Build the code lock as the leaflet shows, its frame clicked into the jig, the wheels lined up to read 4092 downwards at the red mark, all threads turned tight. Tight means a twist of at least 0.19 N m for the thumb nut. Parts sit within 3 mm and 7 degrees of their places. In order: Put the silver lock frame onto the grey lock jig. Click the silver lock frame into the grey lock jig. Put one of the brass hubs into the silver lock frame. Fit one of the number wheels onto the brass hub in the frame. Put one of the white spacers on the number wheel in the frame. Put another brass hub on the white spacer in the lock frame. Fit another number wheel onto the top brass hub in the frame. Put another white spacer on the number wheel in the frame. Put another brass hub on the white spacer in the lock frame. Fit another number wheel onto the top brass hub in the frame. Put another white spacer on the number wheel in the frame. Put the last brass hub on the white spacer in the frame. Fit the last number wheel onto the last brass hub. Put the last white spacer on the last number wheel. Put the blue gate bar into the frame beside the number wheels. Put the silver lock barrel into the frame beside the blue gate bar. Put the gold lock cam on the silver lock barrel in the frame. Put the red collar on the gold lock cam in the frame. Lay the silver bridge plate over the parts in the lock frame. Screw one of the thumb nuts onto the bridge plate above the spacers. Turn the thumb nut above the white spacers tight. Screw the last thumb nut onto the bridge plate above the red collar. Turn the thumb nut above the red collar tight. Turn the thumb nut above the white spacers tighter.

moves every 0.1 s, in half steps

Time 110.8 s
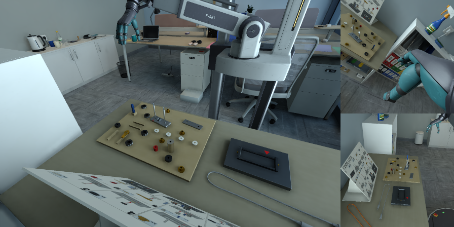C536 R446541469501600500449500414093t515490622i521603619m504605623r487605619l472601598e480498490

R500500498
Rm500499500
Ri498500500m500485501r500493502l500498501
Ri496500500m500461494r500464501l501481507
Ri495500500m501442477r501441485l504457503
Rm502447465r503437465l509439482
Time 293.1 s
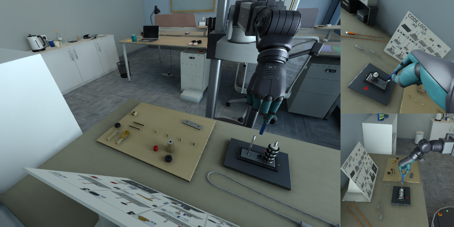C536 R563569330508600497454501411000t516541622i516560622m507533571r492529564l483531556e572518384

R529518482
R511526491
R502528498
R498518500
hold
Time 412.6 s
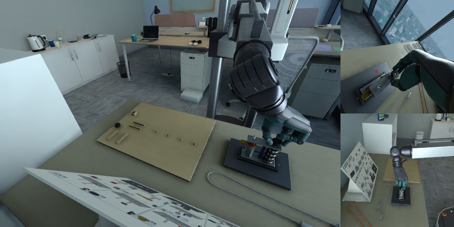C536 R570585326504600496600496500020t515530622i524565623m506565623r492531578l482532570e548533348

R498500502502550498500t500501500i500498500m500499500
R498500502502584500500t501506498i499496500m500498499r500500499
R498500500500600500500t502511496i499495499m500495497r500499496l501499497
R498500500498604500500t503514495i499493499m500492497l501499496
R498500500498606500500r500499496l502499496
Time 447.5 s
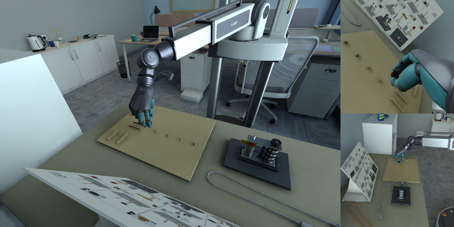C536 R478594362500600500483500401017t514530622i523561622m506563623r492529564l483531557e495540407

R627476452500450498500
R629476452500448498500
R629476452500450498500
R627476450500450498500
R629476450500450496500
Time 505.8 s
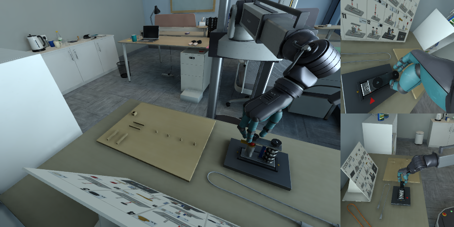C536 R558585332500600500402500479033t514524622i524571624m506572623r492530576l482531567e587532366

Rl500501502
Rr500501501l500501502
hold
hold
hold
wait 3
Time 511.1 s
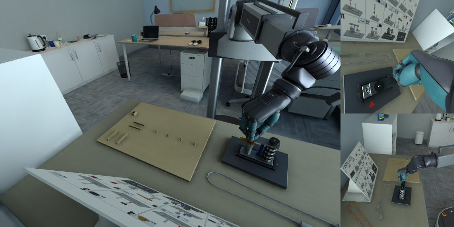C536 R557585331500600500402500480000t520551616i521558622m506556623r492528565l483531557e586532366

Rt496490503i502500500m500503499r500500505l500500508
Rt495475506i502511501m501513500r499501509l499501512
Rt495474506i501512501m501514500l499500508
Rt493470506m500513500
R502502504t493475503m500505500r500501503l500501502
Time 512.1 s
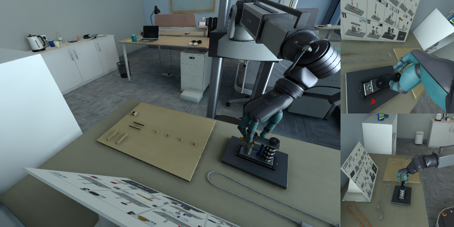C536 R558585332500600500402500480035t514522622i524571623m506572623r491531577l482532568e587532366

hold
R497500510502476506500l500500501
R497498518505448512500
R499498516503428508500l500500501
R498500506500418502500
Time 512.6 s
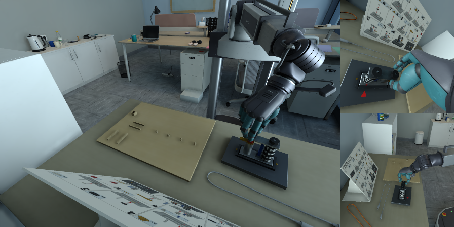C536 R558585334495600502415496448033t515523622i524571623m506572623r491531578l482532570e585533376

R498500502498414500500
R496498500498414498500
R496498500501424492500
R494498498503440488500t500502500i500497500m500499500
R496498496501466492500t500505500i500494500m500496500
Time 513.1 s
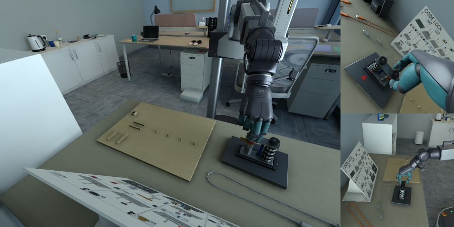C536 R558585335499600501473501404031t515524622i524570623m506571622r491531578l482532570e570532386

R498498498500488496500i500494500
Rt500505500i500493499m500496500
Rt500504500i500493499m500496500
Rt500504500m500496500
Rt500504500i500501500m500496500
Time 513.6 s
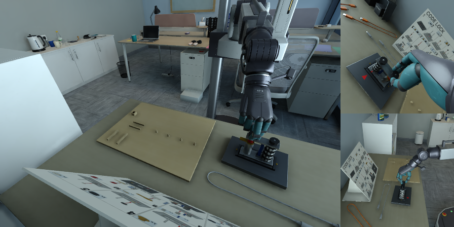C536 R558585334500600501475501403019t515530622i524562623m506565623r491531578l482532570e568532386

Rt500501500i500501500m500501500
Rt502514495i499493499m500494498r500500498l501500499
Rt503525489i498485496m499488495r500499496l501499496
Rt503527488i497485496m499486494l502499496
Rt503527488i497485496m499486494r500499496l502499496
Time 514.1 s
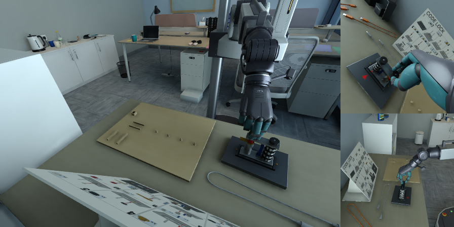C536 R558585335500600501475501403015t515532621i524561623m506564622r491531576l483532567e568532386

R496500498500502500500r500499496l501500496
R496500498500518500500r500499496l501499496
R496500500500538500500t504529486i498485495m500486494r500499496l501499496
R496502500500554500500t504528487i498487496m500488495r500499496l501499496
R496502500500566500500t506527488i497487496r500499496
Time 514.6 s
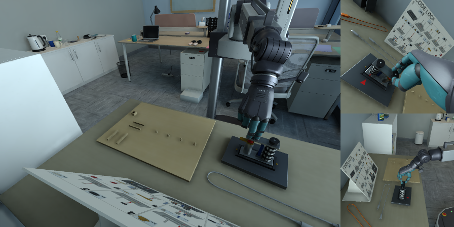C536 R559585334501600500446501416014t511533621i525560622m506564622r492529570l484530560e574532385

R496500498500570500500t508528487i496486496m500486494r500499496l500500498
R496500498502570500500t511531484i495484494m500483492r500499496l500500498
R494500500502570502500t514534481i496484494m499481491r500500496
R492500503502570502500t518536480i496484494m498479490l500501499
R496500502500562500500i496482493r500500497
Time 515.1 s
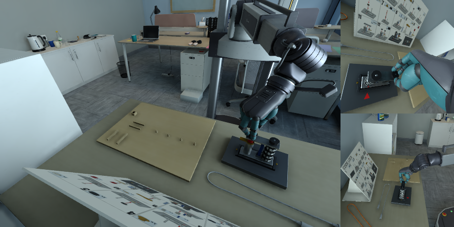C536 R558585334500600500409500459010t505535620i526559622m504561621r492528566l484530557e585532374

R498500500500548500500t520535480i494480493m501485493r500500497
R498500498502528500500i494479492m503488494
Rt522534480i494477491r500501498
Rt515531483i499480493m500488494r500501498
hold
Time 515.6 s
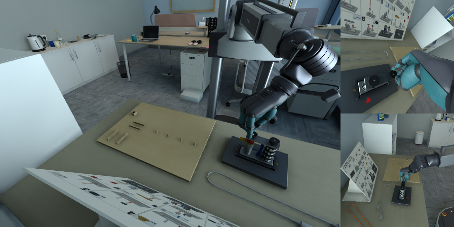C536 R557585336499600500402499482000t507543617i526561623m506553618r492529564l483531556e586532369

Rt514531483i492477491m499488495
Rt513528485i496475491
hold
Rt511526486i493478492m497488494
Rt509512494i499489496m498497497r499500503l500501504
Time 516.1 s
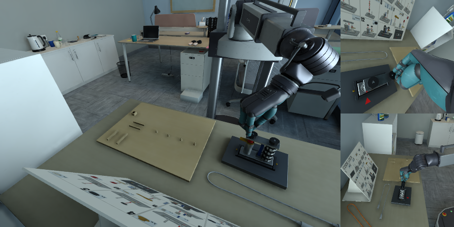C536 R557584335499600501402499482000t506544618i521559622m505553620r492529564l483531556e586531368

Rt509492502i501504500m500510502r499502510l500499508
Rt509481504i502512501m500517503r499501509l499501510
Rt510477505i501512501m501515503l500500507
Rt512475505r500501503
Rt514476505i501503500r500501503l500501502
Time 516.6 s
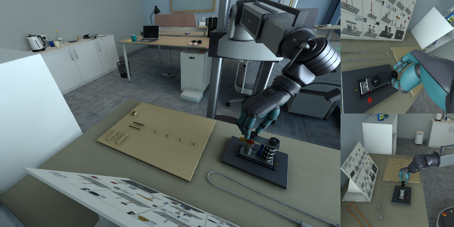C536 R558585334500600501402500482032t514524621i524572623m506570623r491530575l482531566e587531368

Rt509486503r500501503l500501502
Rt500501501i500499500l500501502
Rt496507500l500500504
Rr500500501
Rl500500502
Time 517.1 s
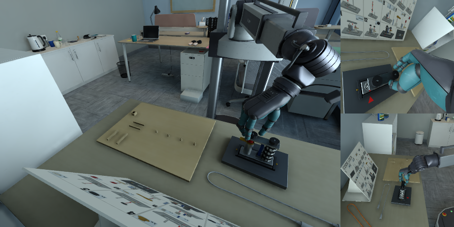C536 R558585334500600500402500481033t516523623i524571623m507571623r491531578l482532570e587532368

hold
hold
R500500500502474506500
R500500500505446510500
R500500502503426508500
R498500502500412502500
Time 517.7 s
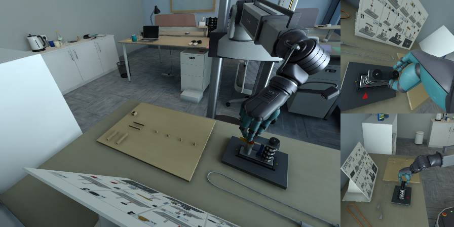C536 R558586334495600502414497449033t516523622i524571623m507571623r491531579l482532570e585533375

R498498502498404498500
R496498502498406498500
R494498500500420494500l500500501
R494498498503436490500t499503500i500496500m500498500
R496496496501462492500t499506500i500493500m500494500
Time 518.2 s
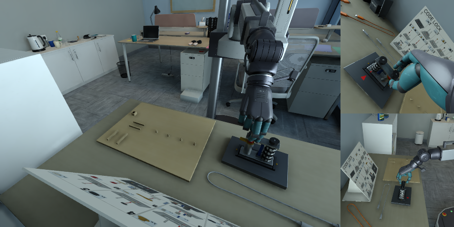C536 R558586335498600501475500403032t515524622i524571623m507571623r491531579l482532570e569532386

R498496498500486496500i500493500
Rt500506500i500492499m500494500
R498500500500500498500t500506500i500493499m500494500
Rt500505500m500499500
Rt501508497i499497499m499495498r500500499
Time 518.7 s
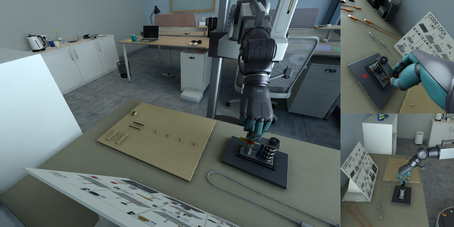C536 R558585334500600501481501402018t515530623i524562623m507565624r491531579l482532570e567532386

Rt503523490i498489497m499487494r500499496l501500497
Rt505536480i496482494m499480490l502499496
Rt506538478i496479493m499478489r500499496
Rt505538478i496479493m498477489r500499496l502499496
Rr500499496l501499496
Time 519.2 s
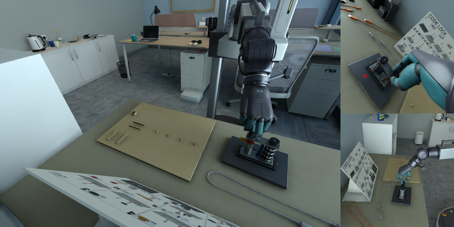C536 R558585334500600501481501402015t515533622i522561623m509564623r492530575l483531566e567532386

R496500500500504500500r500499496
R496500502500518500500r500499496l501499496
R496500502500534500500t507539477i498481493r500499496l501500497
R496502502500548500500
R494502502502556500500t510539477m493476487r500499496l500500498
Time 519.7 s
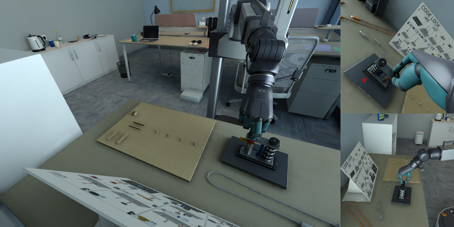C536 R559585334501600500459500409014t510533621i522560622m512564623r492529570l484530560e572532385

R494500502502562500500
R492500503500564502500t514538478m493474486r500500496l500501498
R490500503502564502500t517538478i498483494r500500496
R490500505502564502500t520538478m495472485
R490500507502564502500t522538478i498486495m497473486r500500497
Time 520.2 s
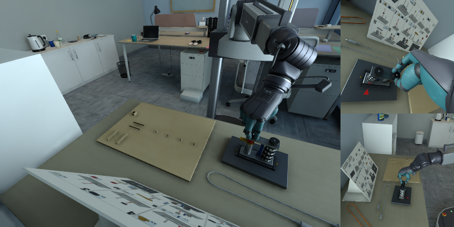C536 R559585333500600500416500445011t503535620i524556621m507565623r492528566l483531557e583532377

R492500507502564500500t524538477
R492500507502556500500
R492500507502546502500t524538477r500501498
R494498504502528502500
Rt525538477i495486495
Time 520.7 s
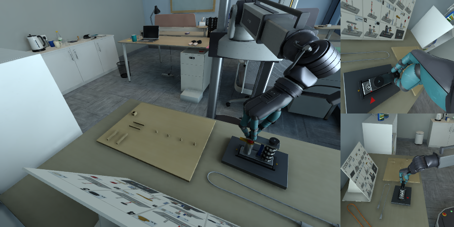C536 R559585333500600500401500484010t504535620i526556621m506565624r492529565l483531557e587532367

hold
hold
R494500506
Rt525538476i494486494m499473485
Rt519529486i495490496m499480490
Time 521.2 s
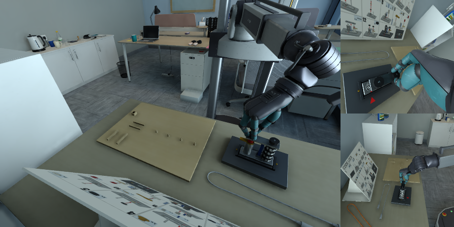C536 R558585334500600500401500485010t505535620i526555621m506565624r492529565l483531557e587532366

Rt506509498i499497499m500494498r500500499l501500500
Rt500499500i501499500m501500500r500499500l500500499
Ri501500500m500501500r499500500l499500500
Rt501499500r500501500l500500501
Ri499499500m500501500r500501500l500500501
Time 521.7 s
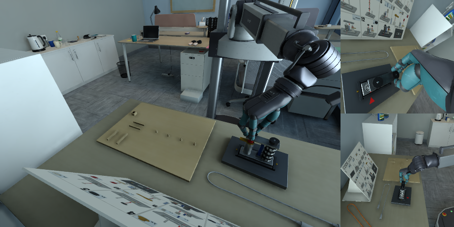C536 R558585334500600500401500486015t504533621i527559622m506566624r492528565l483531556e587532366

Rt501497500i499501500m500504500
Rt505494501i498505501m500506500r500500503l500500504
Rt508491501i496511501m500508499
Rt508493501i497516500m500508499r499501510l500501509
Rt506496500i497510499m500504499l500500505
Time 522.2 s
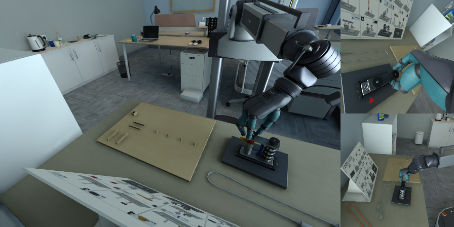C536 R558585334500600501401500486029t510526621i524567623m506573623r492529568l483531560e587532366

Rt503499500i500503499m500501500l500501508
Rt502500500i500497500m500498500r500501504l500501506
Rm500497500r500501503
Rm500497500
Rm500497500l500501502
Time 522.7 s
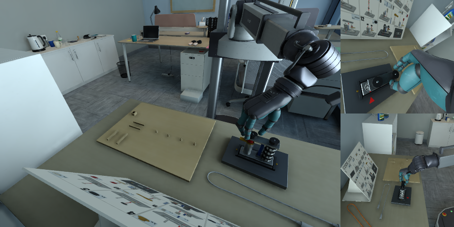C536 R558585334500600501401500486034t514524622i523571623m506574623r492531578l482532569e587532366

hold
Rm500498500
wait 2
R498484500
R498470500500498498500
R502474496500482498500
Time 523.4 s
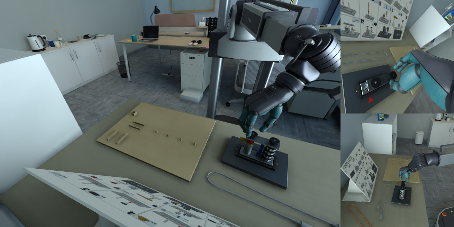C536 R558581334500600501401500484032t515524622i523571623m506571623r491531579l482532570e587529367

R506484494500466500500
R510494493500454500500
R512498493500448500500
R512500493498446500500
R511500491498444498500
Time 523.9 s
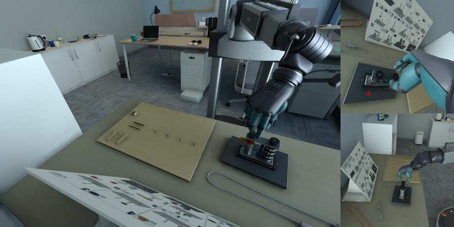C536 R561580332500600501416500446032t515524622i523571623m506571623r491531579l482532570e585528375

R511500491500446498500
R511500491500446500500
R512500493498446498500
R512500493498444498500
R511500491500444498500
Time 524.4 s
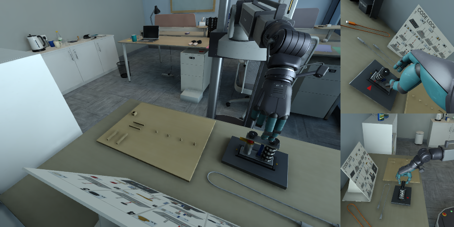C536 R566580330500600501459501409032t515524622i523571623m506571623r491531579l482532570e579527381

R511502491500446498500
R511500491498446498500
R511500491500446498500
R509500491500446498500
R510502493500450498500
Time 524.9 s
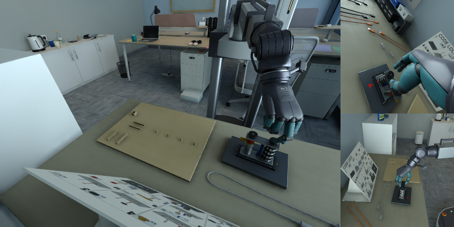C536 R569580328499600501508501400032t515524622i523571623m506571623r491531579l482532570e570527379

R508510495500466498500
R504518498500482498500
R500524498500492498500
R498524500
R498516500
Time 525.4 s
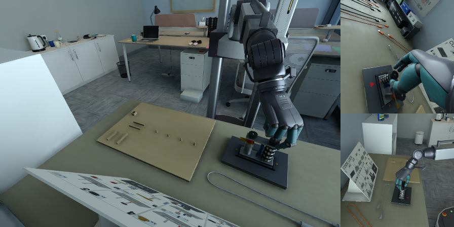C536 R570585327500600501521501402032t515524622i523571623m506571623r491531579l482532570e567531377

hold
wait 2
Rt500503500i500495500m500497500
Rt500504500i500493500m500495500
Ri500493500
Rt500504500i500493499m500495500
